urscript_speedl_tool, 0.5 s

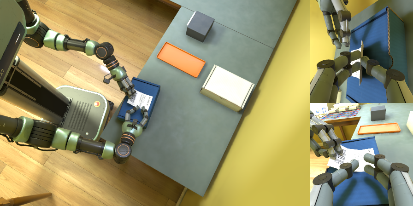R -77 1074 276, 27 39 88, 94 11 -33, 8, tips 0 -13 146, 12 12 147, -12 12 147. L -124 1080 351, 46 51 -72, -57 80 20, 0, tips 0 6 145, 12 -8 146, -12 -6 147. Base. Camera 1198, -1 96 28, 100 1 0

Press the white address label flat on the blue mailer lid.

speedl(in_tool([0.002, 0.007, 0.064, 0.00, 0.00, 0.00]), a=5) # right
rq_move(239) # right
set_thumb([0.000, 0.000, 0.000]) # right
set_index([0.000, 0.000, 0.000]) # right
set_middle([0.000, 0.000, 0.000]) # right
speedl(in_tool([0.003, 0.002, 0.000, 0.02, 0.03, -0.03]), a=5) # left
rq_move(255) # left
set_thumb([0.000, 0.000, 0.000]) # left
set_index([0.000, 0.000, 0.000]) # left
set_middle([0.000, 0.000, 0.000]) # left
set_base([0.000, 0.000, 0.000])
